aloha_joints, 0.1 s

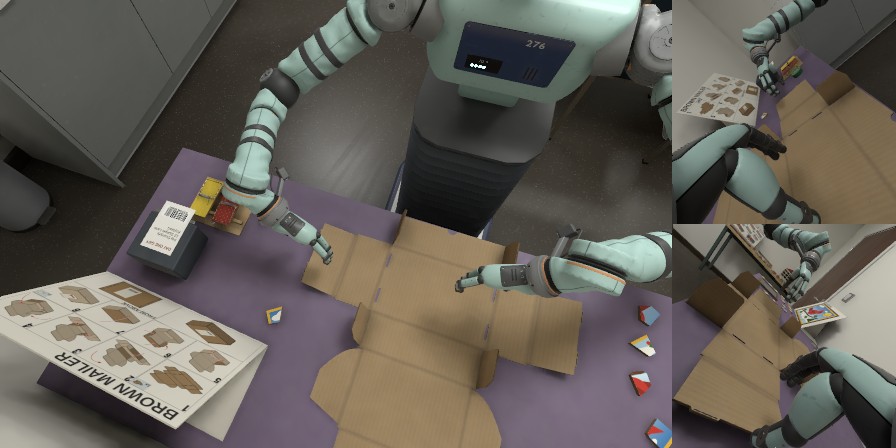R joints 36 51 -11 89 121 -88 -29, 526 -258 73, 7 22 -97, 31 92 23, 60, tips 13 3 104, 17 75 105, 3 76 105. L joints 65 51 -47 102 108 -75 3, 509 79 124, 1 -4 -100, -27 96 -4, 71, tips 13 1 105, 17 -82 106, 3 -83 105. Torso joints 211. Base. Camera 768 -76 850, -36 -19 -91, -34 94 -6
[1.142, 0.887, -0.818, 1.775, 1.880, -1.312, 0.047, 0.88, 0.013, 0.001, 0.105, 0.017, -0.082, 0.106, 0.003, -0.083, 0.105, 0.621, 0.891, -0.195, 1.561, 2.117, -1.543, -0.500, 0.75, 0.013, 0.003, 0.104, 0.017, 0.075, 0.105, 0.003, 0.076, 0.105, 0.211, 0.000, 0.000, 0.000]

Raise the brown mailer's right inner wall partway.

[1.213, 0.783, -0.884, 1.745, 1.815, -1.322, 0.140, 0.92, 0.013, 0.005, 0.105, 0.018, -0.083, 0.105, 0.003, -0.084, 0.105, 0.620, 0.890, -0.195, 1.560, 2.117, -1.542, -0.501, 0.74, 0.012, 0.003, 0.104, 0.017, 0.075, 0.105, 0.003, 0.076, 0.105, 0.211, 0.000, 0.000, 0.000]
